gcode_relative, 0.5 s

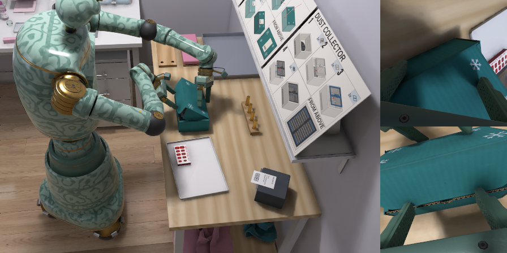R 476 11 105, 68 -1 -73, -2 -100 0, 85. L 611 -6 90, -9 -55 -83, -47 -71 52, 100. Base. Camera 323 -1259 1348, 12 66 -74, 99 -13 4

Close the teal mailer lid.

T1 G91 G1 X13.5 Y-0.4 Z-7.1 A-0.1 B0.4 C0.0 S85.2
T2 G91 G1 X-0.9 Y-0.4 Z-0.8 A1.6 B-0.5 C-1.0 S100.0
